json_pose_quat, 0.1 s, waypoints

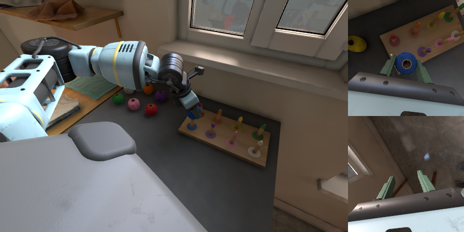R 312 -376 655, 48 0 -87, -87 1 -48, 60. L 536 309 858, 40 -16 -90, -35 -94 1, 51. Base. Head 46 46. Camera 186 58 1263, 49 50 -72, 72 -70 0
{"right": {"position": [0.312, -0.376, 0.655], "rotation": [0.179, -0.681, 0.688, -0.174], "gripper": 0.060}, "left": {"position": [0.536, 0.309, 0.858], "rotation": [0.044, 0.959, -0.173, 0.218], "gripper": 0.051}, "base": [0.000, 0.000, 0.000], "head": [0.799, 0.799]}

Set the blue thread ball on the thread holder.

{"right": {"rotation": [0.181, -0.680, 0.688, -0.176]}, "left": {"position": [0.536, 0.309, 0.850], "rotation": [0.043, 0.960, -0.169, 0.219], "gripper": 0.048}, "head": [0.792, 0.801]}
